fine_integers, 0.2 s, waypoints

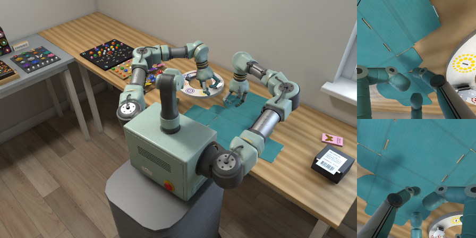R 522 9 126, 0 0 -100, 0 100 0, 10, tips 0 0 147, 17 10 108, -17 9 108. L 563 196 88, -1 -29 -96, 7 96 -29, 10, tips 0 0 147, 16 -10 108, -16 -9 108. Base. Camera -520 -487 1032, 58 48 -66, 62 -78 -3
52180,917,12629,-3,-31390,38,967,0,24,14654,1660,955,10828,-1670,930,10821,56260,19585,8804,1138,31022,-4561,952,0,-30,14704,1648,-960,10820,-1644,-933,10800,0,0,0

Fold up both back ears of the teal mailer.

52125,821,12638,-2,-31401,20,1002,0,19,14652,1681,924,10887,-1685,930,10813,56632,19114,8404,165,31048,-4682,935,0,-36,14704,1629,-929,10871,-1657,-935,10792,-13,-49,-4
